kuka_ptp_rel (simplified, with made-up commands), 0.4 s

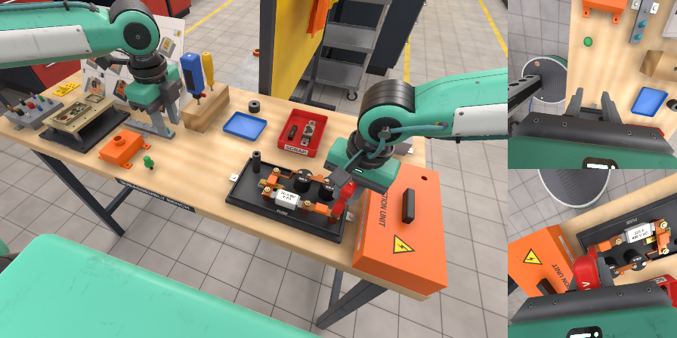R joints 116 25 -116 119 -76 66 101, 454 -60 118, 0 0 -100, 26 97 0, 21. L joints 123 68 -119 119 102 -86 -47, 482 355 170, 0 0 -100, 100 -7 0, 34. Torso joints 656. Base. Camera 127 26 542, 60 21 -77, 32 -95 0

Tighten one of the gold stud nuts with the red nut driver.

R: PTP_REL {A1 -0.07, A2 0.16, A3 0.10, A4 0.22, A5 -0.41, A6 -0.04, A7 0.92}
R: GRIP(0.0)
